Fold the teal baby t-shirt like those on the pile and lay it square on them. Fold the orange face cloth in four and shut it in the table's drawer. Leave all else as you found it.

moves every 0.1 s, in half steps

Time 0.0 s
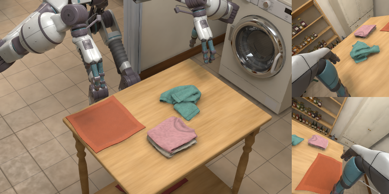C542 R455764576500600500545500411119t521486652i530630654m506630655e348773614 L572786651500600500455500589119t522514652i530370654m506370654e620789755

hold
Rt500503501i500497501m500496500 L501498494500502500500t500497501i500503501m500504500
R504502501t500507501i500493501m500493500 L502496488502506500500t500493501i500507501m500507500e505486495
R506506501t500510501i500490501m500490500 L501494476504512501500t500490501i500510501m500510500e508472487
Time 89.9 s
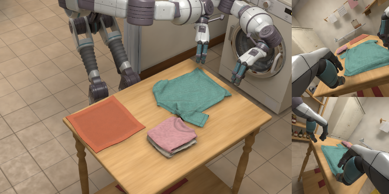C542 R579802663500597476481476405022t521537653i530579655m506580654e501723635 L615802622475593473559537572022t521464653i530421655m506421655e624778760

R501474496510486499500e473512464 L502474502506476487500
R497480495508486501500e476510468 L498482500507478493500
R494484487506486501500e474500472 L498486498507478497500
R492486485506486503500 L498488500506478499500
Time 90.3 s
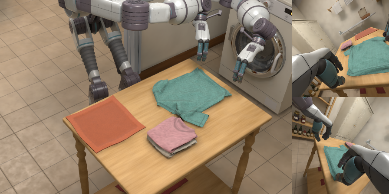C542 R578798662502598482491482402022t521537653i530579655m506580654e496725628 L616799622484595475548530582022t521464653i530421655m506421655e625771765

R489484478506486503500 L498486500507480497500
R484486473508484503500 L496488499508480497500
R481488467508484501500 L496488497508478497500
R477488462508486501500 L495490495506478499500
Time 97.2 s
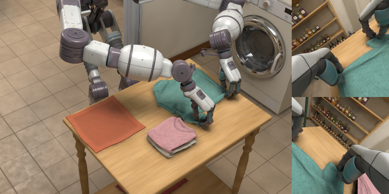C542 R569814566499600500579500438008t521541653i530569654m506572654e435742595 L603815612500600500443500582006t521457654i530431655m506430655e624773744

R500506498t501505500i500496500m500496500 Lt500494500i500506500m500506500
Rt501505500i500494500m500496501 Lt500494500i500506500m500506500
Rt500505500m500496501 L502508500t500498499i500506498m500506499
Rt500505500i500495499m500496500 L502508500t502485495i500511496m500505497
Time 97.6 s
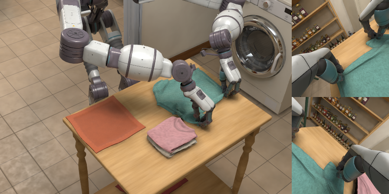C542 R569814566500600500579500438000t521545654i530565655m506567655e435742595 L603815612500600500443500582000t521455655i530436655m506436655e624773744

Rt500506500m500495500 Lt503469489i499520492m501510495
Rt500502499m500495500 Lt506456481i498526488m501513493
Rt501514495i499489496m500497498 L500506500t506455480i498526487
Rt503528489i499480492m500493496 Lm501511494
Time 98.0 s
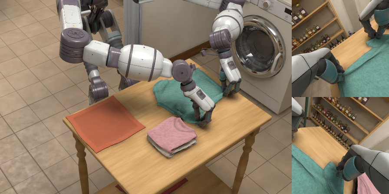C542 R569814566500600500579500438000t521546654i530564655m506562655e435742595 L603815613500600500443500582000t521455654i530437655m506440653e624773745

Rt505541481i498472486m501489493
Rt506540481 L502506498
Rt506538482i493478489
Ri496475487
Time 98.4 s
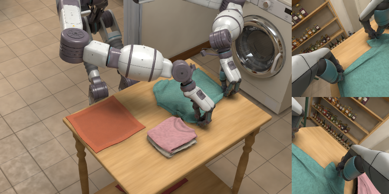C542 R569814566500600500579500438000t519550653i531561655m506563654e435742595 L603815612500600500443500582000t522454654i530436655m507439654e624773744

R500508498
hold
hold
R500508500500500500500
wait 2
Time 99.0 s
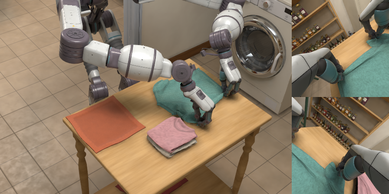C542 R569814566500600500579500438000t519550653i530561655m506564654e435743594 L603815612500600500443500582000t522454654i530436655m507439654e624773744

hold
R500506498
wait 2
R500504500
R500502498 L500504500
R500498498 L500500500
R500494498 L500498500
R500488498 L500494500
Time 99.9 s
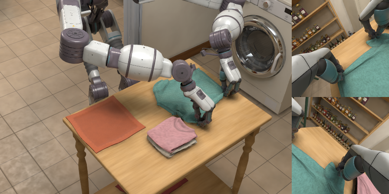C542 R569813566500600500579500438000t519550653i530561654m506564654e435742594 L603814612500600500443500582000t522454654i530436655m507439654e624773744

R500486498 L500490500
R500484500 L500488500
R500484500 L500488502
R500484498 L500490502
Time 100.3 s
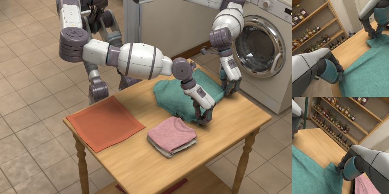C542 R569810566500600500579500438000t518550653i530561654m506564654e435741595 L603812613500600500443500582000t522454654i530436655m507439654e624772744

R500488498 L500490500
R500490498
L500496500
R500498500
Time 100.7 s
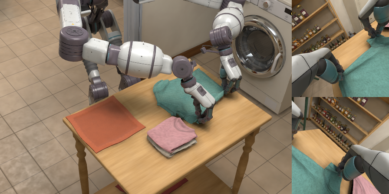C542 R569808565500600500579500438000t518550653i530561654m506564654e435740595 L603811613500600500443500582000t522454654i530436655m507439654e624772744

hold
hold
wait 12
R498496502 L498498502
R495490505498502498500 L497496504
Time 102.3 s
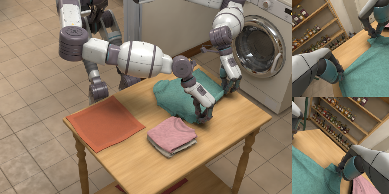C542 R569808566500600500579500438000t518550653i530560654m506564654e434740595 L603810613500600500443500582000t522454654i530436655m507439654e624772744

R493482509498504498500 L495494505498500498500
R488480514497504495500 L493492507496500497500
R485476518497504495500 L491492509494500497500
R483474520497506495500 L493492509495498495500
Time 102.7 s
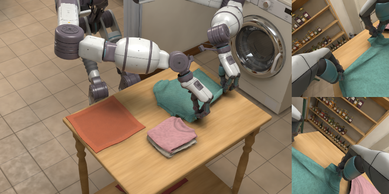C542 R566803569503600497577496436000t518550653i530560654m506564654e430737594 L601809614502600497443503582000t522454654i530436655m507439654e624771746

R483474522497508495500 L492492511495498495500
R480482525497506495500 L492494511495500495500
R478490525495506495500 L490496513494500497500
R478496525495508493500 L490498511494500497500
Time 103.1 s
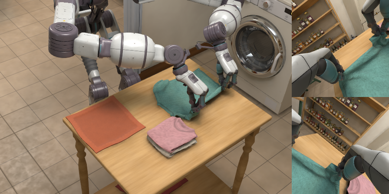C542 R562799574507600493573490432000t518550653i530560654m506564654e425735594 L599808617505600493442509581000t522454654i530436655m507439654e625771749

R480500527495510493500 L490500511493500495500
R478500527495510495500e478494499 L490502511493500493500
R477500531493508495500e480496499 L490502513493500495500
R475500531493508493500e480500499 L492502513493500495500
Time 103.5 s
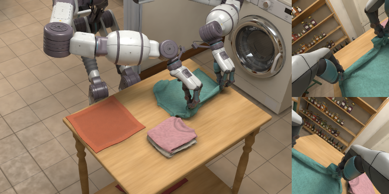C542 R558799580511599488568484428000t518550653i530559654m506564654e420735593 L598808619509599487443515581000t522454654i530436655m507439654e625772753

R475502531493510493500 L492502511493500495500
R475502531495510495500 L490502511493500495500
R477502531495510495500 L490502511493500495500
R478502529493510495500 L492502511493500493500
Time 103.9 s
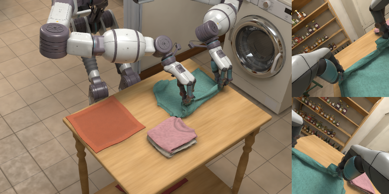C542 R553799586515597482561477424000t518550653i530560654m506564654e416736593 L596808621513598482444522580000t522454654i530436655m507439654e625772756

R478504527493508495500 L490504511493500495500t505458480
R480506527495508495500 L490504511493500495500
R480510525494508497500 L492506511495500495500
R482514526494508497500 L492506511495500495500
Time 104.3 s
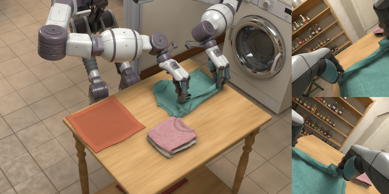C542 R548801591517596477556471422000t518550653i530560654m506564654e414738593 L594809623516596477445528578000t522454654i530436655m507439654e625773759

R482518526494506497500 L493506509495500495500e502498514
R482522528494506497500 L493506509494500497500
R480526525495508495500e502514498 L493506509494500497500
R482528524495508495500 L493510509495500495500
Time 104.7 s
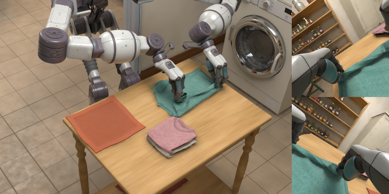C542 R545806596519594472550466420000t518550653i530560654m506564654e414741593 L593810625519594473445533577000t522453654i530436655m507439654e625774762

R485524520494506497500 L493508507495500495500
R488520516494506499500 L495506507494500497500
R490516513496504499500 L497506506496500497500
R495512509498504500500 L497504504
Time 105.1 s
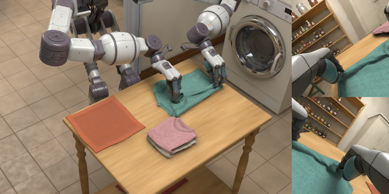C542 R542809599519593468547463420000t518550653i530560654m506564654e416744592 L592811626521593470446537576000t522453654i530436655m507439654e625775764

R497506504
R498504502 L500502500
hold
hold
Rt508537482i498476488
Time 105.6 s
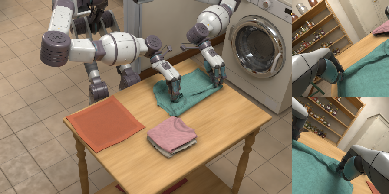C542 R542810600518593468547463420000t518550653i530560654m506564654e416745592 L592811626521593470446537576000t522453654i530436655m507439654e625775764

R500500502t506526489i499486493m500494496 L500498502t503470487i499518492m499504496
Rt504504497i500506499m500507499 Lt501493495i500499497m499491499
Rt503488500i500517501m500515500 Lt500509499i499486500m499485500
R498500502t503484501i499521501m500515501 L498500502t499513499i498482500m500482501
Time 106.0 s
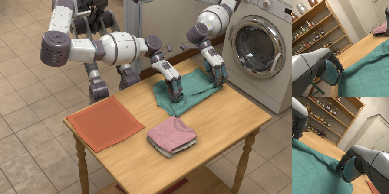C542 R542810600518593468546463420006t520546652i531570654m506574654e416745592 L592811626521593470446537576007t522455652i530428655m506428653e625775764

R498502502t504482502i498519500m500512501 Lt499515501i499484499m500486501
Rt501493500i499508500m500504500 Lt500507501i500494500m500494501
Rt500499500i499501500 Lt500501501i500501500
Lm500501500
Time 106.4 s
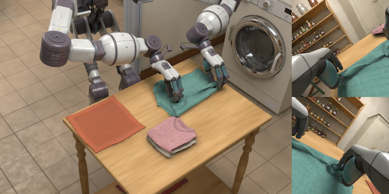C542 R541810600518593468546463420026t522535653i530581654m506581654e416745592 L592811627521593470446537576026t521465653i530419655m506419654e625775764

Rt500505500i500501500
Rt500510498i500498499m500498499
R500498502t501513497i500496498m500497499
R497496504t500508498i500496499 L497498504
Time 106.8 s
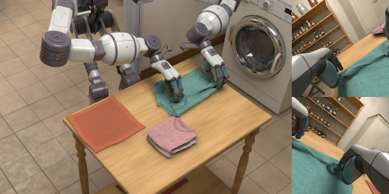C542 R541810600518593468546463420013t522545651i530579653m506579653e416745592 L592811627521593470446537576025t521465654i530420655m506419654e625775764

R495496507 L493494509
R490492511t500499501i500501501 L490490513
R488488514t500497501m500500501 L488488514500502500500
R486484516504496503500t500496501i500502501 L488484514502502502500
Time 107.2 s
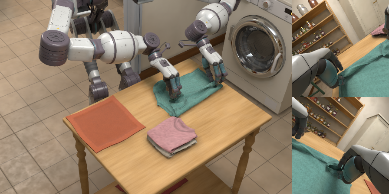C542 R539808603519593468547463420013t522545652i530579654m506578654e415744592 L589809629521593470447537576025t521465654i530420655m506419654e625774766

R484482516507494505500t499490502m500502501 L488480512506504503500
R484478512509494505500 L492478513507504505500
R489482508508494503500 L495484509505504505500e501480504
hold
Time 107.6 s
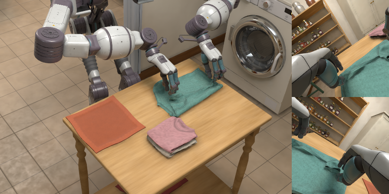C542 R537804605517595474551468420024t521536653i530580654m506580654e410741593 L588806632518595473448532579025t521465654i530420655m506419654e625771767

hold
hold
R499494506t500498500i500502500m500502500 L499496506502500500500t500502500i500498500m500498501
R498488514498500500500 L496490512504502503500
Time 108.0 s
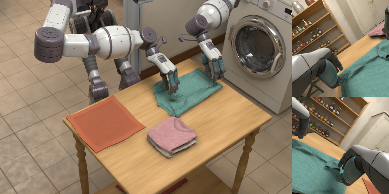C542 R536804606517595474551469420025t521535653i530581654m506581654e410740593 L588805633517595474448531580026t521465654i530419655m506418655e625770767

R497482524496502497500 L493484521507504505500m500499500
R495482534496502497500 L490482529511504508500
R492484541496502497500 L485482534515504510500
R489486545494504497500 L483482536517504510500
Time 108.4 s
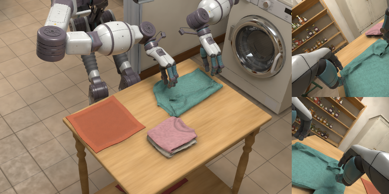C542 R535800613519594471550465420027t521534653i530582654m506582654e413739593 L585802639511598482449521583028t521466654i530418655m506418654e626767770

R485492546494504497500 L478486537517506510500
R481500548494504497500 L474494537517506510500
R477510549494506497500 L473500536515504508500
R475520549494506497500e542490504 L471502534513504508500
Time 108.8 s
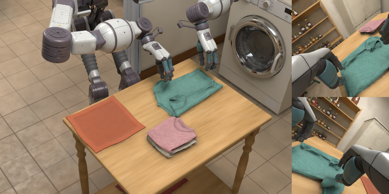C542 R531801624520592466545460420027t521534653i530582654m506582654e418741593 L579801648505600492451509587028t521467654i530418655m506418654e626764772

R478528543492506497500e550474505 L473504532513504508500
R483530534492506497500e553468508 L475506531513504508500
R489534519e545466509 L478510523509502505500
R495532505e535466509 L482514514e500498500
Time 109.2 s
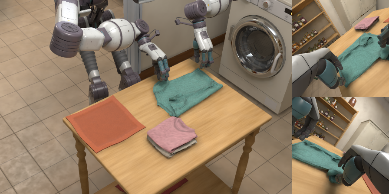C542 R528807629521590461542456421027t521534653i530582654m506582654e428735594 L574803654500600499453501588028t521467654i530418655m506418654e626763774

R498528500e523474507 L485514506
R500518500e519478507 L490508503
R500510500 L493508503
hold
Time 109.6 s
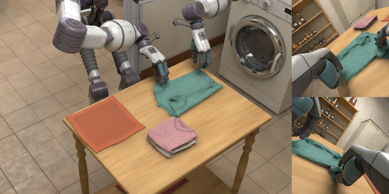C542 R528811629521590461542456421027t521534653i530582654m506582654e432730595 L572804654500600500453500588028t521467654i530418655m506418654e626763773

R500500500
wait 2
R500502500
hold
R500502498
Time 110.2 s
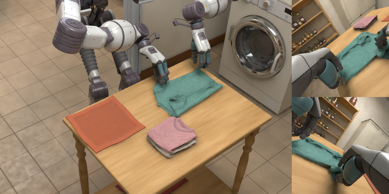C542 R528811629521590462542456421027t521534653i530582654m506582654e431731595 L572804654500600500453500588028t521467654i530418655m506418654e626763773

R502502498
R502504498
hold
hold
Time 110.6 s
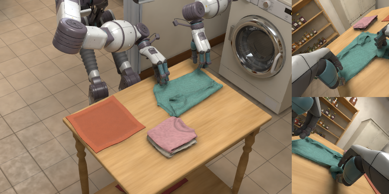C542 R528811629521590462542456421027t521534653i530582654m506582654e432731595 L572804654500600500453500588028t521467654i530418655m506418654e626763773

hold
R498502500t501499500
R496502499
R494502501502502502500
R490504501504502503500
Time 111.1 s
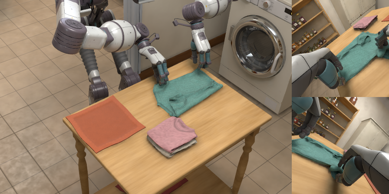C542 R527812629520590462542457420027t522535653i530582654m506582654e431731595 L572804654500600500453500588028t521467654i530418655m506418654e626763773

R488504502504502503500
R484504502506502503500
R482506501506502503500t499497500
R480506499506502503500
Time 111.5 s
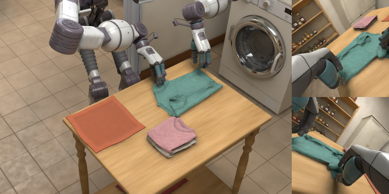C542 R524812630518592465542461418025t523537652i530582654m506582654e428731594 L572804654500600500453500588028t521467654i530418655m506418654e626763773

R482506499505502505500t498495501
R482504497507504505500t498494501
R482504497507504505500t498493501
R480506497507504505500t497493501
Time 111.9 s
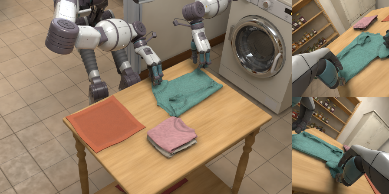C542 R520813630514594470541467415025t523536652i530582654m506582654e424731594 L572804654500600500453500588028t521467654i530418655m506418654e626763773

R480506495507502505500t497493501
R480506495507502505500t497492502
R480506495509504505500t497492502
R480504495510504503500t497492502 L500500498
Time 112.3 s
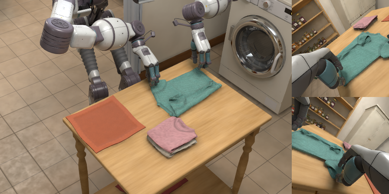C542 R516813629511596476539473412027t522535653i530582654m506582654e419730594 L572804655500600500453500588028t521467654i530418655m506418654e626763773

R481506493508504503500t497492501
R483506493505502505500t497492501
R487504494505502505500t497493501
R488504496504502503500
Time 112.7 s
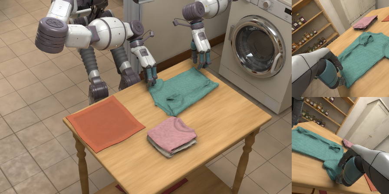C542 R513813628508598480538479410030t521532654i530582654m506582654e414730594 L572804654500600500453500588028t521467654i530418655m506418654e626763773

R492504497
hold
Rt498496500
Rt498497500
hold
R500502500500500500500t498498500 L498500500
R500500500502500502500t498499500 L495502503
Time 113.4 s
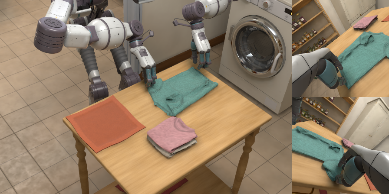C542 R512813628508598481538479410031t521531653i530582654m506582654e413730594 L572804654500600500453500588028t521467654i530418655m506418654e626763773

R500496500504502503500 L491506505500498500500
R500490500506502503500t499500500 L489508506502496500500
R500488500506502503500t501502500 L485510508502496500500
R500488500508504503500t502503500 L482512510500494500500
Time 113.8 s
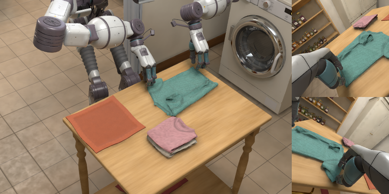C542 R512811628506599484537483409031t519531653i530582654m506582654e412729594 L570806656500600500451500587028t521467654i530418655m506418654e626764772

R502492502510504503500 L482516510500494500500
R505496507514506504500 L485516508500494500500
R506500513515508506500 L485516506500494500500
R507504519517508507500 L489518505500494500500
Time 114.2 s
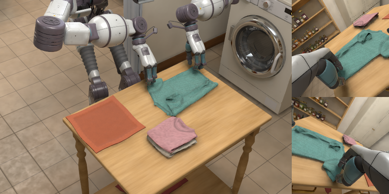C542 R513810630502600493533493406028t521533653i530582654m506582654e412728594 L566809657500600500447500585028t521467654i530418655m506418654e626766770

R506508517515506506500 L493518503
R503510508 L498516502
R502512502 L498512500
R500514500 L500510500
